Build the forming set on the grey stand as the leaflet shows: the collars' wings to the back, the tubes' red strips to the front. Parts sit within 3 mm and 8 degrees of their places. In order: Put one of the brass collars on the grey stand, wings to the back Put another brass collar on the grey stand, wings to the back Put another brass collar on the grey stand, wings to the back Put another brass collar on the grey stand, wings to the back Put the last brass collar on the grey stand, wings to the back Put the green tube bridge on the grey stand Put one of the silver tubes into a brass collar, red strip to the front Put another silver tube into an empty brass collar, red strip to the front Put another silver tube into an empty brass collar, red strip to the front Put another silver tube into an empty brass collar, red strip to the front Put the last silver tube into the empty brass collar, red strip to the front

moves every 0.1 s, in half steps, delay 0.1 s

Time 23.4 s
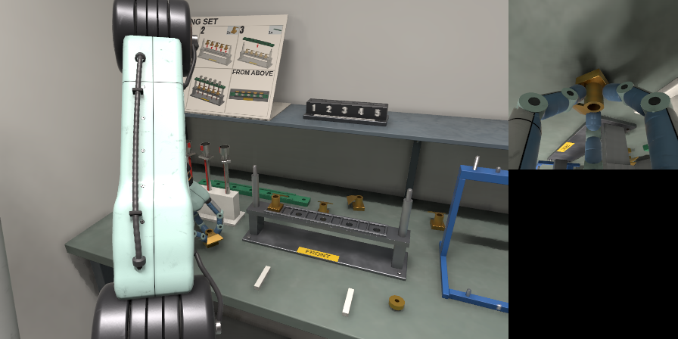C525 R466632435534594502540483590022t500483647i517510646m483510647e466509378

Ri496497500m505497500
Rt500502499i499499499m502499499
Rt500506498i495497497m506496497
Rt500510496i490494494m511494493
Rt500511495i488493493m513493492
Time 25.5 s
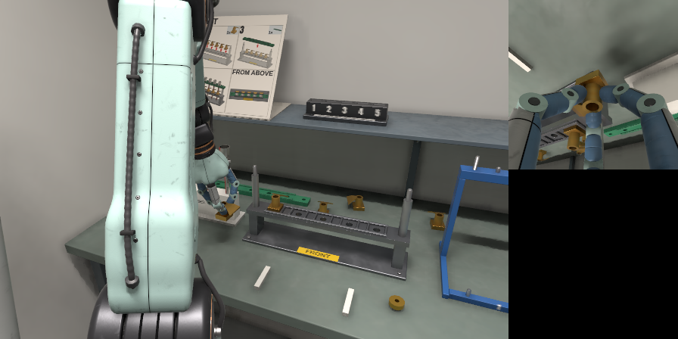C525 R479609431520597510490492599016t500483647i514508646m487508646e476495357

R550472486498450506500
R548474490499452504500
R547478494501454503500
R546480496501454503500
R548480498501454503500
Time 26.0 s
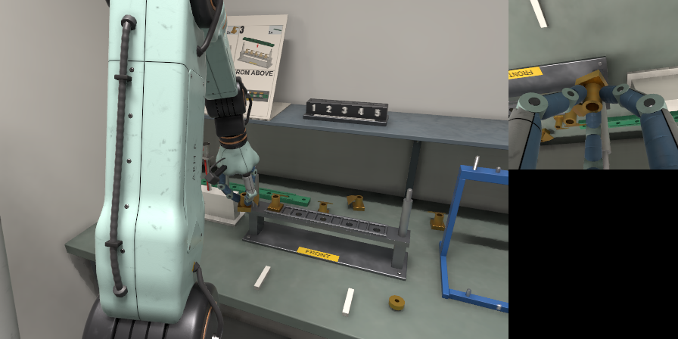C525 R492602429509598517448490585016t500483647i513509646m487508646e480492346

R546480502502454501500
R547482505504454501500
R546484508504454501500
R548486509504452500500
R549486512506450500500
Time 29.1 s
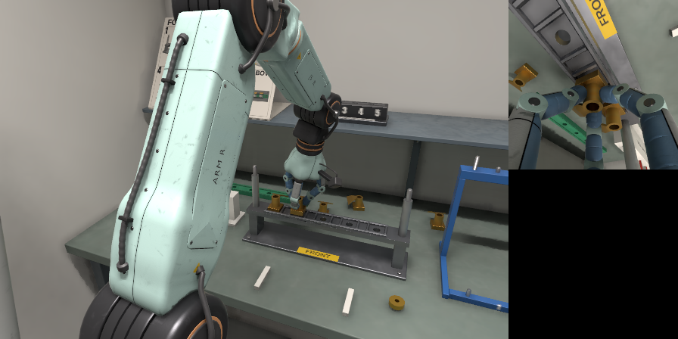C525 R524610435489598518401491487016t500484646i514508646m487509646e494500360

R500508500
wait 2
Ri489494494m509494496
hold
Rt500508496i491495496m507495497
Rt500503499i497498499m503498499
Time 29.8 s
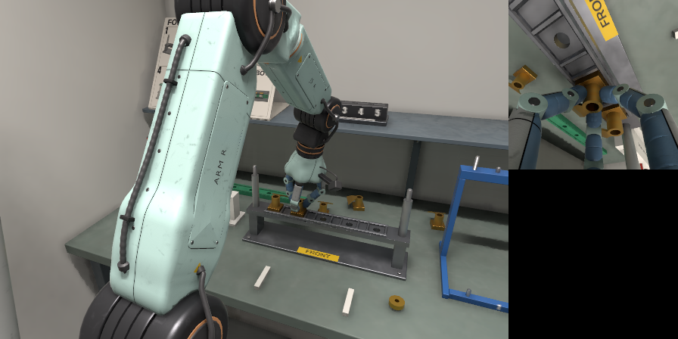C525 R524611435489598518401491487016t500484646i513508646m487509647e495500361

Rt500499500i501500500m499501500
Rt500497500i503502500m497502500
Rt500495500i504503500m496503500
Rt500486500i513507500m487507500
Ri511506500m489506500
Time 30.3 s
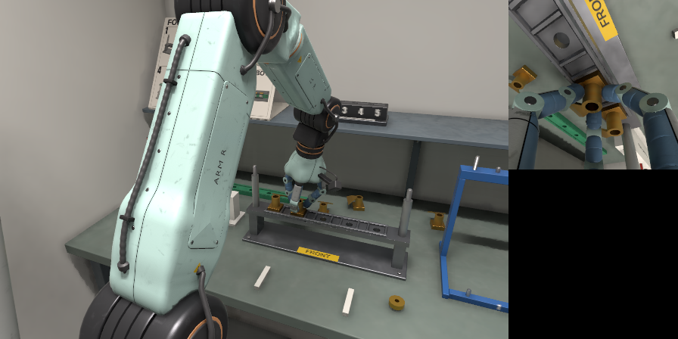C525 R523611435489598518401491487024t500479647i517510646m484511647e495500361

Rt500492500
Rm496501500
hold
hold
hold
R501492498500502500500t500495500i504502500m496503500
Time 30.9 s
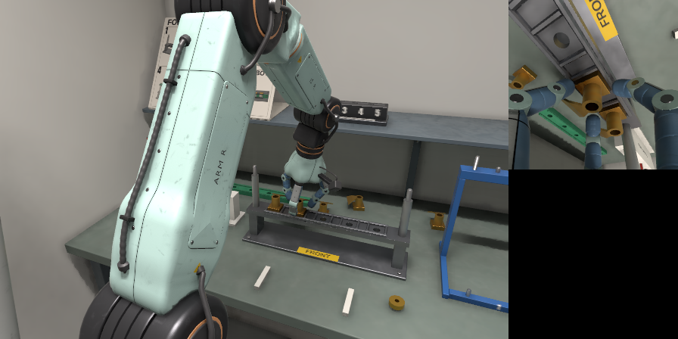C525 R524611435489598518401491487046t500469647i527516646m473515647e495500361

R504482495
R505468491i504502500
R508454490m498501500
R512446490501508503500
R516444491502516505500
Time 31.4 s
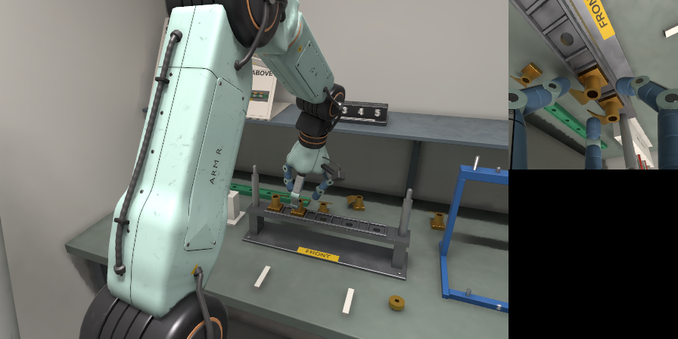C525 R525603433489598518401491488056t500464647i531518646m469518647e493498357

R521450495503526510500
R523454500502536511500
R528458504503544516500
R530458505506552519500
R534458506506558524500
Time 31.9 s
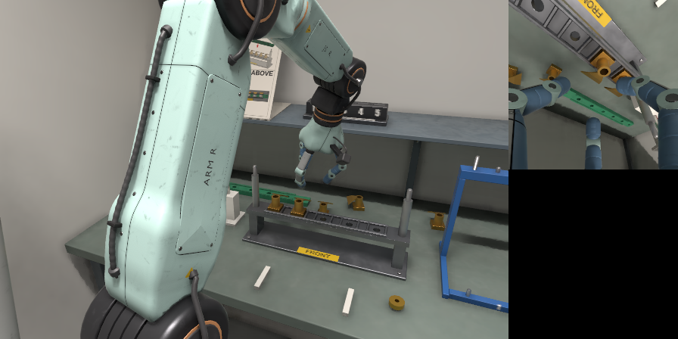C525 R532589433485595527406478525056t500464647i531518646m469518647e493496351

R533460508506558525500
R534464511503558527500
R535464509502558529500
R535464509503558531500
R535464509503556531500
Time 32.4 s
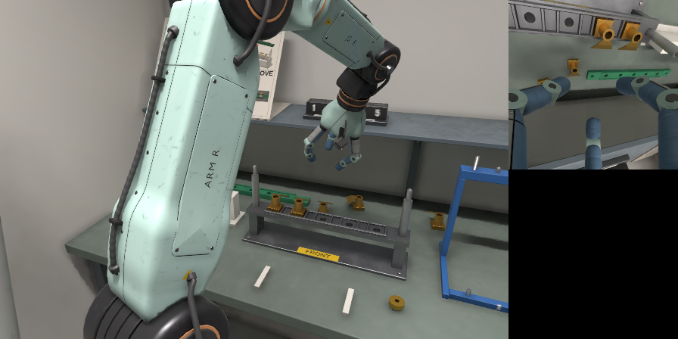C525 R541579435480590538436458565056t500464647i531518646m469518647e495496351

R531468509502548529500
R525474507501542526500
R521480506501534522500
R515482506500526517500
R511488504500516513500
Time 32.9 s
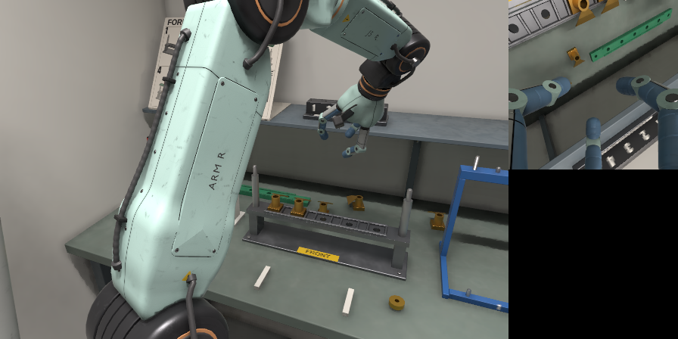C525 R548571438476585548481448583056t500464647i531518646m469518647e499497351

R508494503502510507500
hold
hold
R500500500500500500500
R500508500e500508500
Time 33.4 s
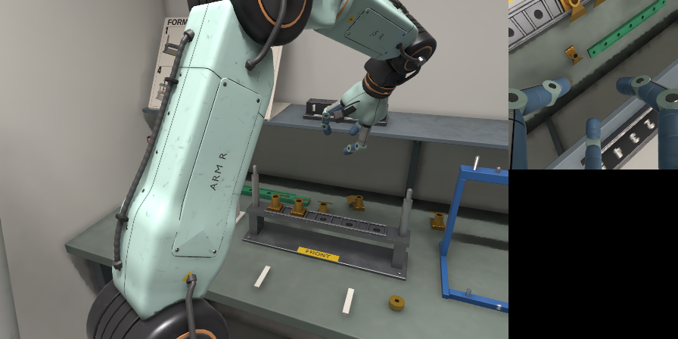C525 R549570438476583549487447584056t500464647i531518646m469518647e500497351

R500522500e500520500
R500536500e499534502
R500548500e501542503
R500554500e500544504
R500550500e500542504
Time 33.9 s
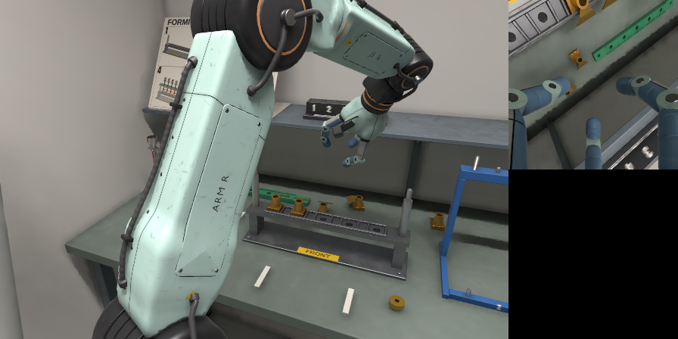C525 R549579438476584549487447584056t500464647i531518646m469518647e500504352

R500544500e500540504
R499540502e499540504
R499538502e499542504
R500540500e499542504
R500542500e499542504
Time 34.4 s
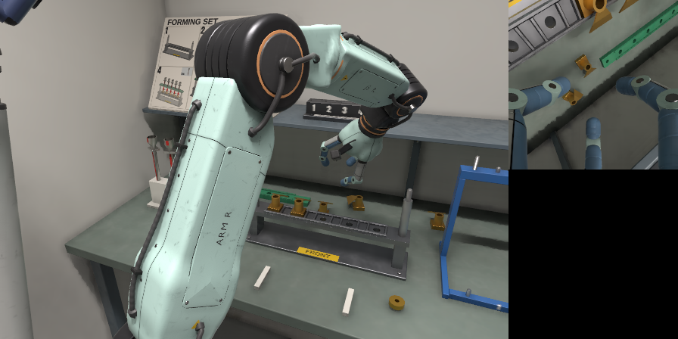C525 R549593439476583549487447584056t500464647i531518646m469518647e500517353

R500538500e497542503
R501530498e495542502
R501520498e496534500
hold
R498500499
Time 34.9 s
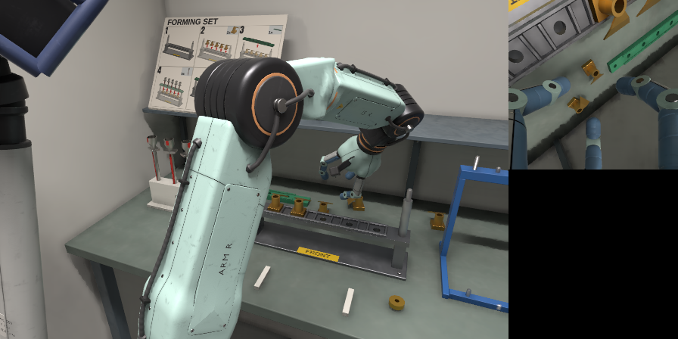C525 R549599438476583550487447583056t500464647i531518646m469518647e498526353

hold
hold
R505506504499504502500
R511510510499508504500
R518520521499516508500
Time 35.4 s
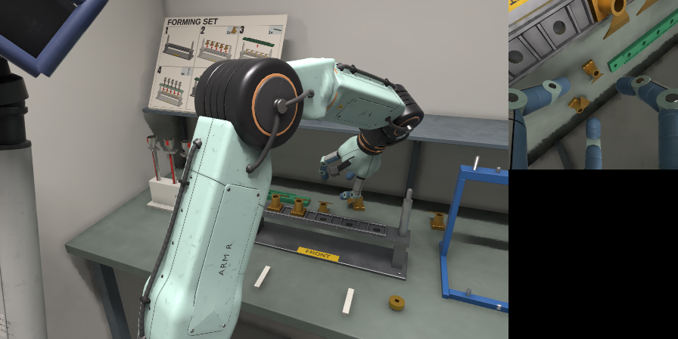C525 R550600439476583550489447584056t500464647i531518646m469518647e498526353

R525528531500522513500
R536538541500530517500
R547544551499538521500
R555552559499546527500
R559560564500550530500
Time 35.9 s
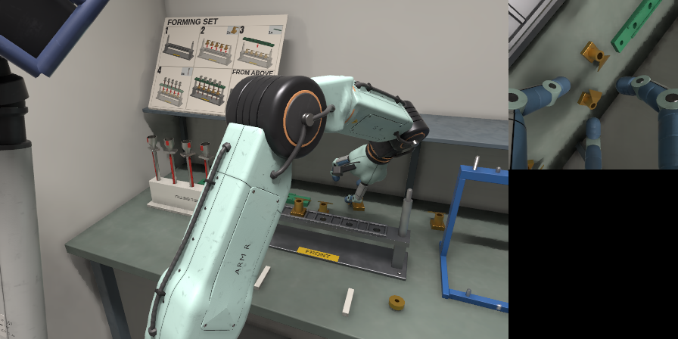C525 R559609450478581554520449584056t500464647i531518646m469518647e507532360

R557558564500546528500
R549548557501540526500
R541540545502534522500
R530530534501526515500
R521518525500518511500
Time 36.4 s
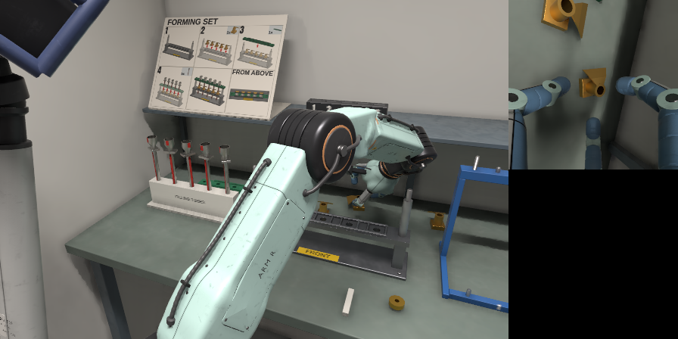C525 R572622465480576561560460569056t500464647i531518646m469518647e520547371

R513512516502512507500
R506506507
hold
hold
hold
R500504504500502500500
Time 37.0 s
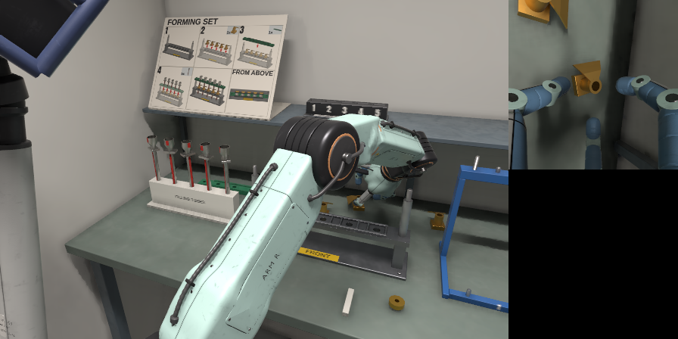C525 R574624468481575563567463564056t500464647i531518646m469518647e523551373

R501508509500504500500
R500516517500506500500
R498524523500506500500
R497530526500504500500
R495530524
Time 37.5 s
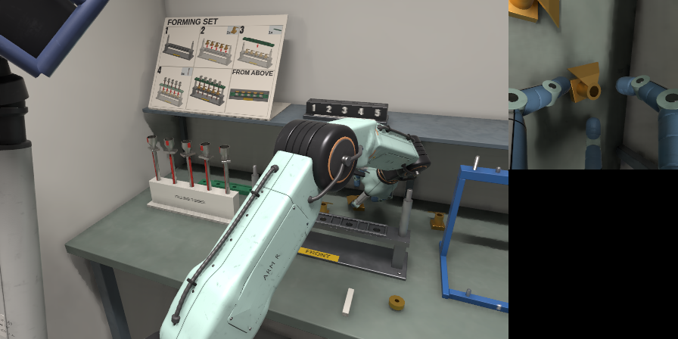C525 R574629472484576563569463562056t500464647i531518646m469518647e523553375

R496524518501502498500
R498514510
R499506504500500500500
hold
hold
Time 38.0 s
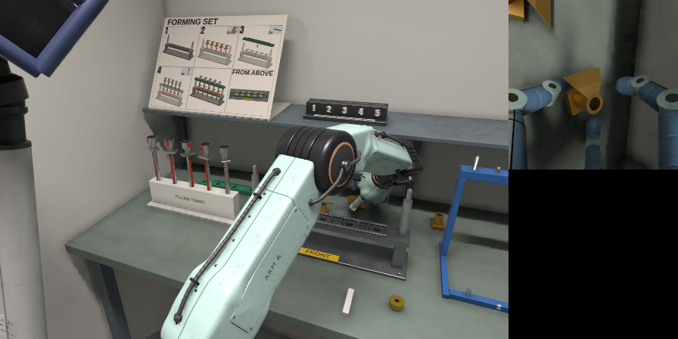C525 R573633475485576564570462561056t500464647i531518646m469518647e524556378

hold
Rt500506500i496498500m505497500
hold
Rt500506500i496498500
Rt500499500i496498500m505497500
Ri496497500m505497500
Rm505497500
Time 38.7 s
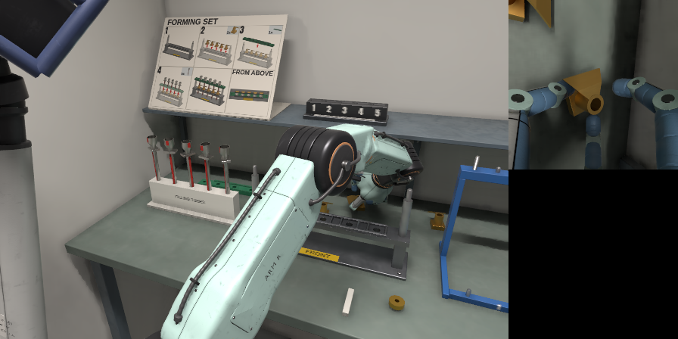C525 R573633475485576564570462561045t500468647i526516646m475515647e524556378

Ri496497500m505497500
Ri496498500m505497500
Ri496498500m505497500
Ri496498500m505497500
Ri496498500m505497500
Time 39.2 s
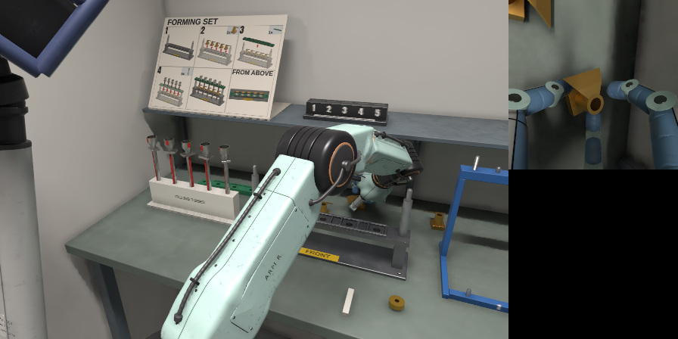C525 R573633475485576564570462561037t500467647i521512646m481511647e524556378

Ri496498500m505497499
Ri496498500m501499499
Ri496498500
Ri496497500
Ri496497500
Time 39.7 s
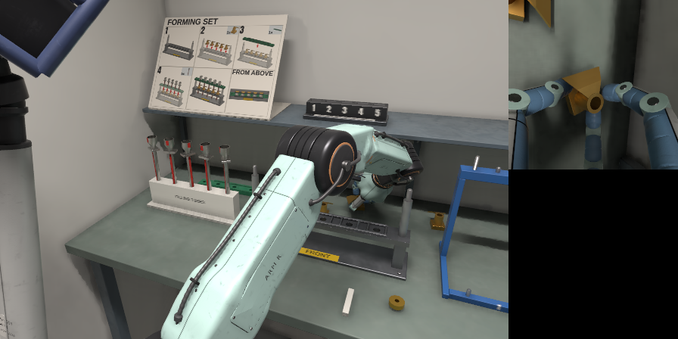C525 R573633475485576564570462561031t500466647i516510647m485509647e524556378

Ri498499500
Rt500505499i496498498m504497498
Rt500506498i495497496m506497497
Rt500506498i494497496m507496497
Rt500504499i494497497m507496497
Rt500503499i494497497m507496497
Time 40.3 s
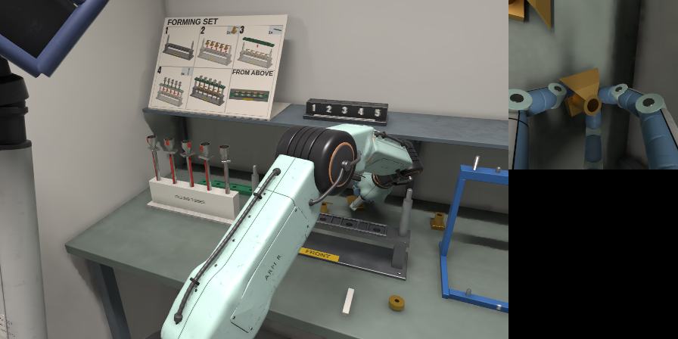C525 R573633475485576564570462561022t500472645i512507645m487508645e524556378

hold
Rt500504499m506496497
Ri496498498m505496498
hold
Rt500502499i498499499m502498499
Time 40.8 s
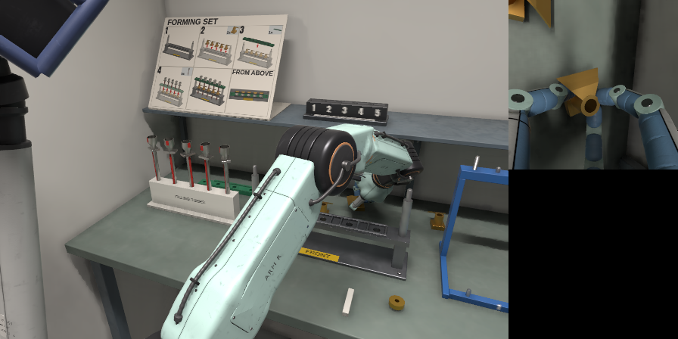C525 R573633475485576564570463561019t500473645i510506644m489507645e524556378

Rt500499500i499500500m500500499
Rt500497500i502501500m498501500
Rt500495500i504502500m496502500
Rt500488501i516509501m484508501
Rt500484501i521512501m482510501
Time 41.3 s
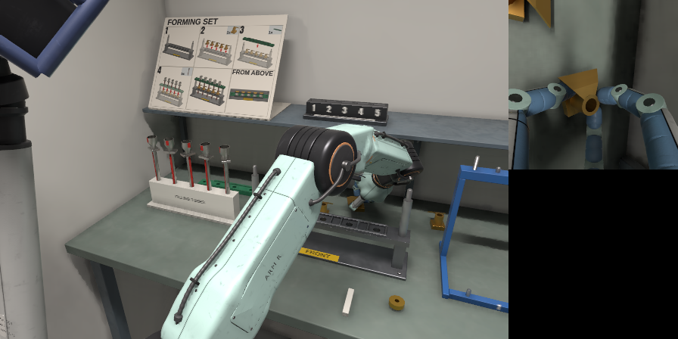C525 R573633475485576564570463561024t500470645i513507644m486509645e524556378

Rt500483501i516510501m485508501
Rt500490501i509505501
Rt500502501i503502501
Rt500509501
Rt500510500
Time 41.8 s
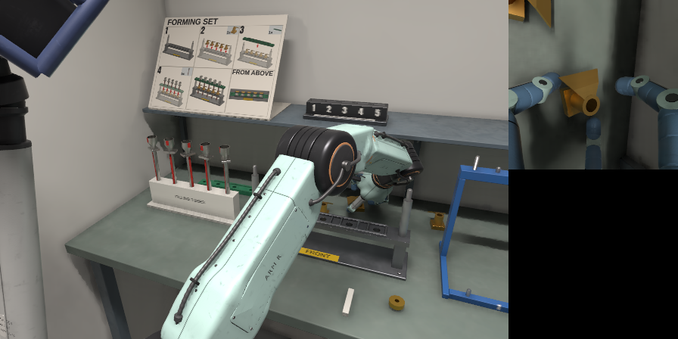C525 R573633475485576564570462561060t500458647i531518646m470518646e524556378

hold
hold
R501498498500502500500t500502500
R500498496500504500500
R500498496500506500500
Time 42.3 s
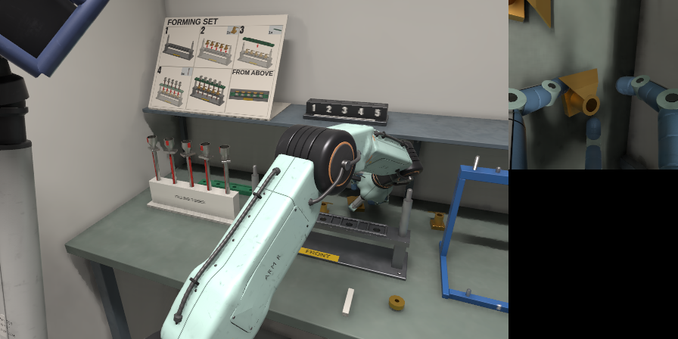C525 R573633475485576564570463561056t500464647i531518646m470518646e523556378

R500498496
R499498497500502500500
hold
hold
Rt500505500i496498500m503498500
hold
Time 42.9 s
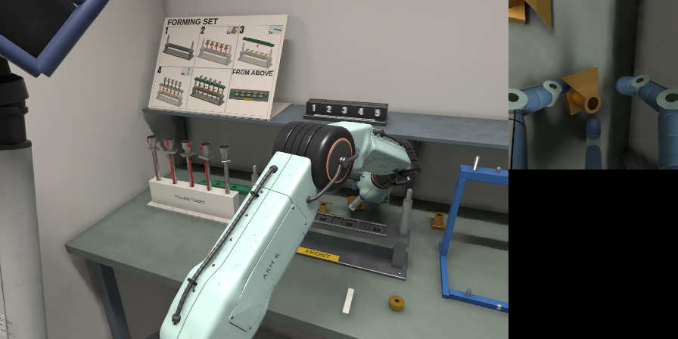C525 R573632474487575564572462559055t500464647i531518646m470518646e522554377

Rt500505500i496498500m503498500
Rt500505500i496498500m503498500
Rt500505500i496498500m503498500
Rt500505500i496498500m503498500
Rt500505500i496498500m503498500
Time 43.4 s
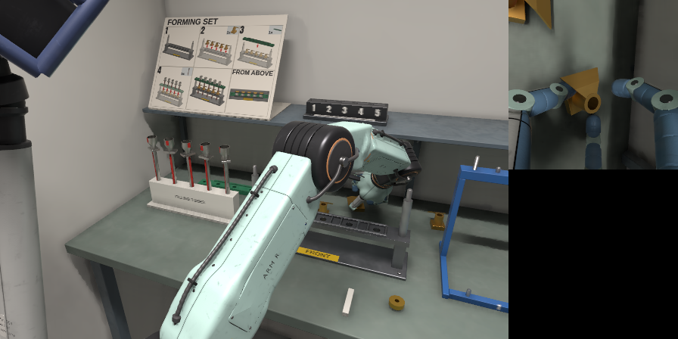C525 R573632474487576564572462559043t500472647i526515646m474515646e522554377

Rt500505500i496497500m503498500
Rt500500499i496497500m503498500
Ri496497500m503498500
Rt500497500i496498500m503498500
Ri496498500m503498500
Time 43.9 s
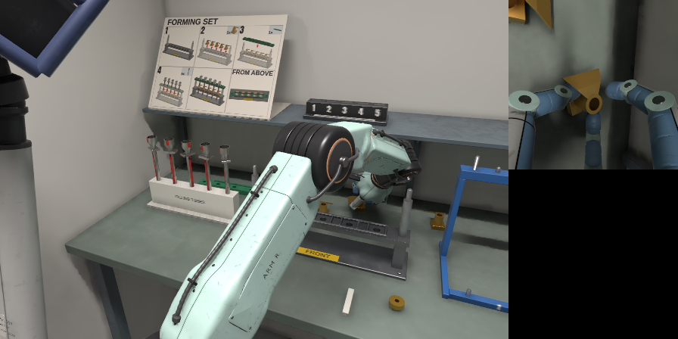C525 R573632474487576564572462559032t500475646i520511646m478513646e522554377

Ri496498500m499501500
Ri496498500
Ri496498500
Ri496498500
Ri496497500
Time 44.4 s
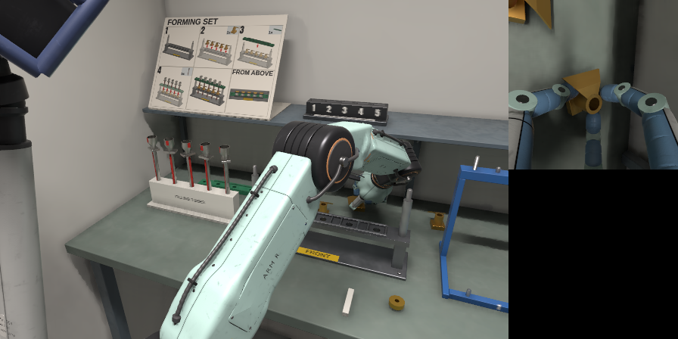C525 R573632474487576564572462559030t500474647i514508647m478513646e522554377

Ri496497500
Rt500503499i497498498m503498499
Rt500506498i493496496m507496498
Rt500505498i495497496m505497498
Rt500504499
Ri497498499m501499500
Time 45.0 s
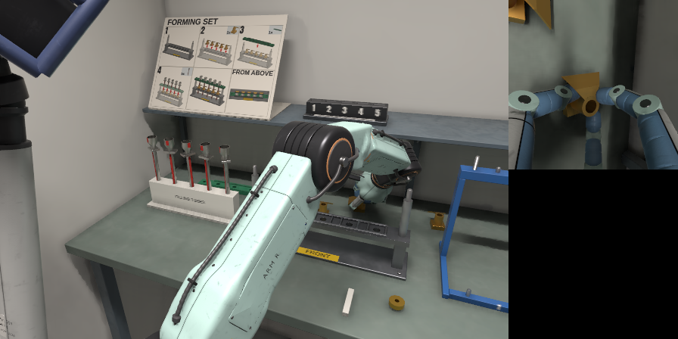C525 R573632474487576564572462559020t500478645i510506645m483510645e522554377

Rm501499500
Ri497497499
Rt500503499i496497498m502499499
Rt500504499
Ri496496498m503498499
Ri496496497
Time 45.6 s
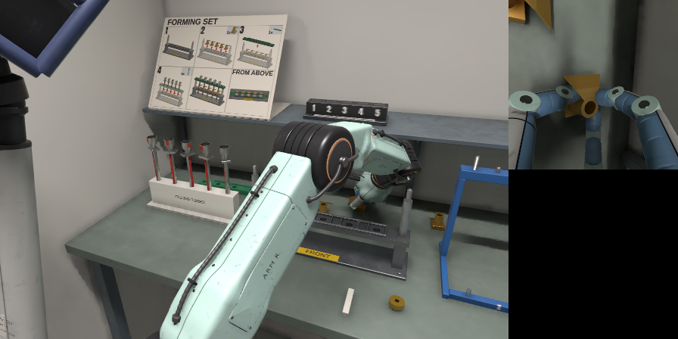C525 R573632474487576564572462559017t500479646i508506645m484509644e522554377

Rt500505498i495495497m504498499
Rt500506498i494495497m504497499
hold
Rt500507498i495495497
R501498498i497494497m503497498
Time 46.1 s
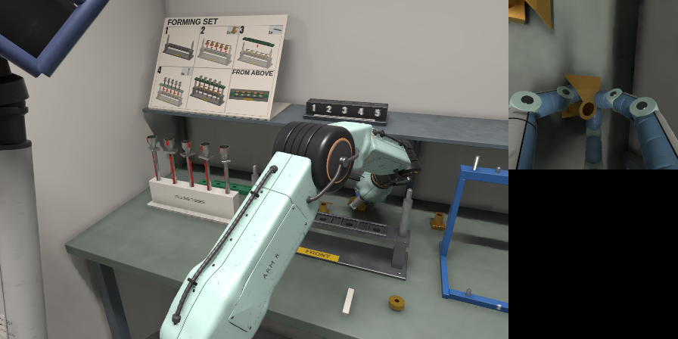C525 R573633474487576564572462559013t500480646i505505644m487508644e522554377

R500494494t500508497
R501488492i497493497m503497498
R502482490i498493498
R501484492
R500490494t500508497i498493498m502497499
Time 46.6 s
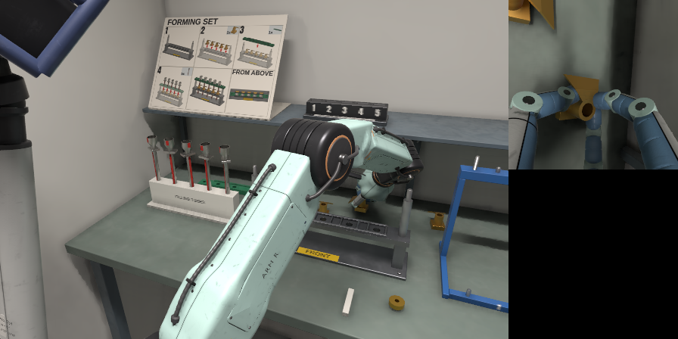C525 R573630472487575564572462559010t500481646i504505644m488507643e522552376

R501496498t500509497i497492497m503496499
Rt500509496
Rt500510496i497491496m504496498
hold
R501498498
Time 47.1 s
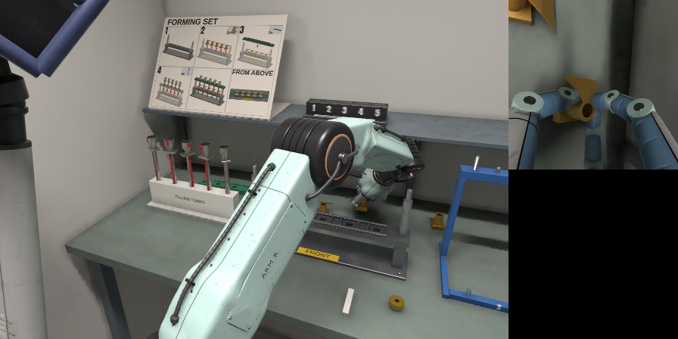C525 R573629472487575564572462559008t500482645i503504644m489506643e522552375

R500496494498504499500
R498490489496510499500i498491497
R495482479494516500500
R493474466492524499500i498491497m506497497
R491466454490534498500
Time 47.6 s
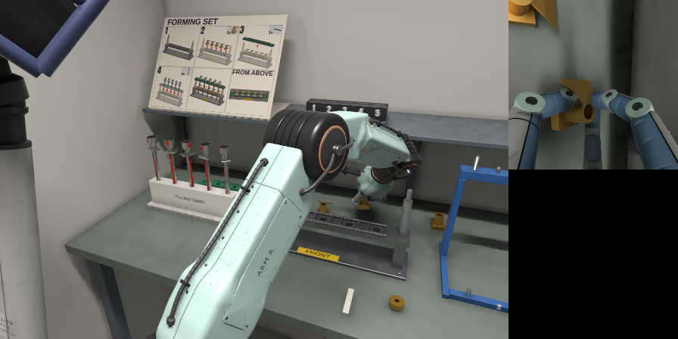C525 R573627468493578563577464553005t500484645i502502643m489505643e519548373

R490458445489542500500
R489454438490548498500
R489454436492550497500
R488456440495548496500
R490458445498546495500
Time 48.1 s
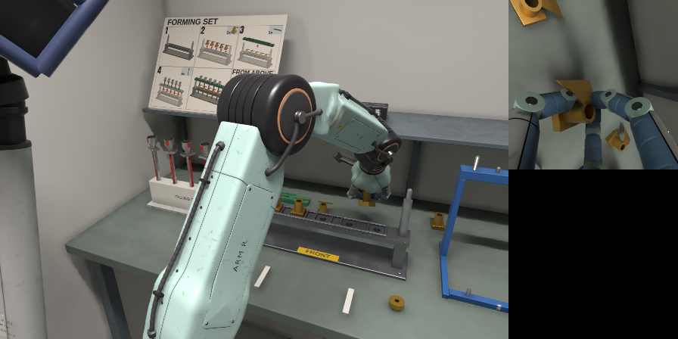C525 R572615453519582554592465520004t500484645i503501643m491505643e504532362

R491462450500542496500
R492466452502538494500
R492470457502534494500
R492470459505532493500t500508496
R493472461505532493500
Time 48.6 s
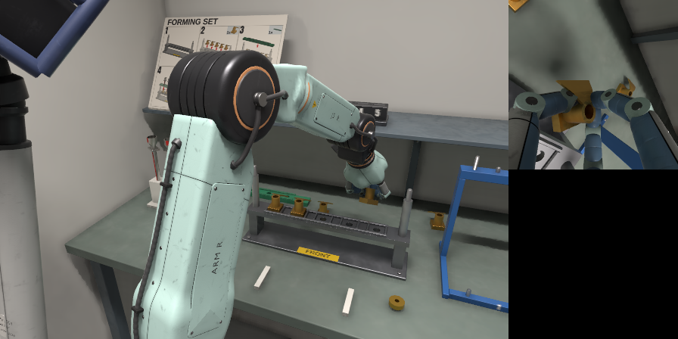C525 R570606439542579544591460486004t500484645i503501643m491505643e491524351

R493476461507530494500t500506498i493498496
R493478461507530494500
R494478464509528493500
R494480464510528491500t500506498
R494486464510526491500i494496496m505497498
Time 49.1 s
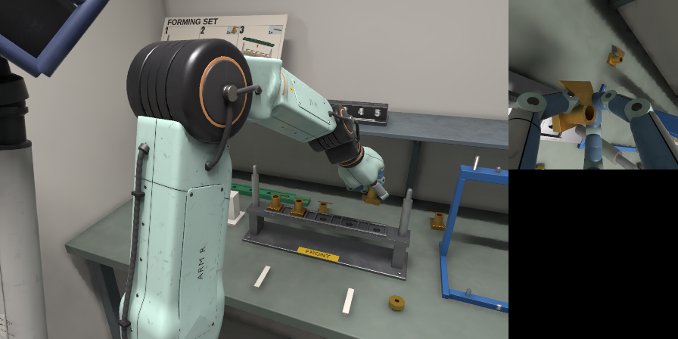C525 R569599428560572536579456457003t500485645i502502643m490506643e482519341

R497490463512526492500
R499496463512526492500i493495496
R501506468509520493500
R503518474509516493500
R502528484506510496500t500507497m506496497
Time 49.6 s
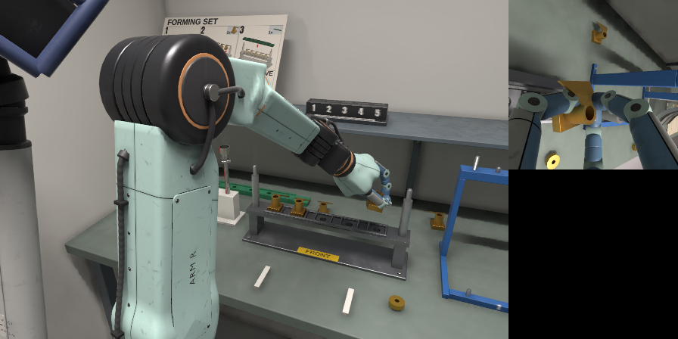C525 R569599418572563529565456438003t500485645i501502644m490506643e479518337

R501532492503506499500
R501526498
R500518500
R500510500
hold
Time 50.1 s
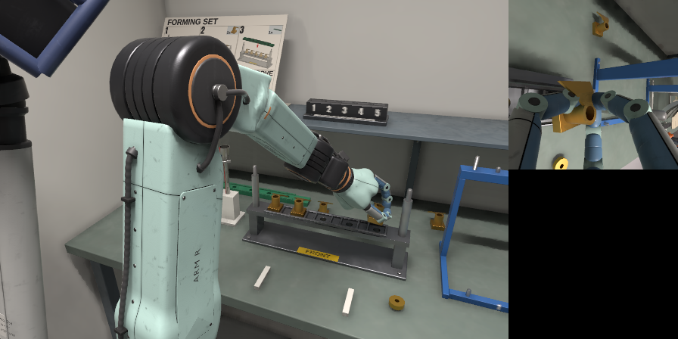C525 R569605417573562528563456436003t500486645i501502644m490506644e481519339

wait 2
R500498500
R501498503 B499500500
B498500500
R502500505 B496500500
R503500510 B495500500
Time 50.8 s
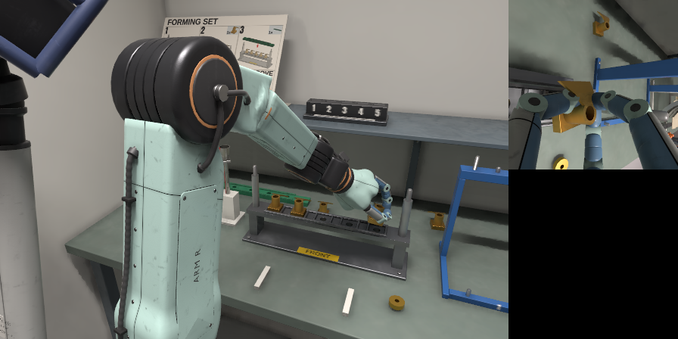C525 R570605417573562528563456436003t500486645i501502644m490506644e481519339

R504498512 B494500500
R506498513 B493500500
R506500513 B492500500
R507500515 B491500500
R508500518 B490500500
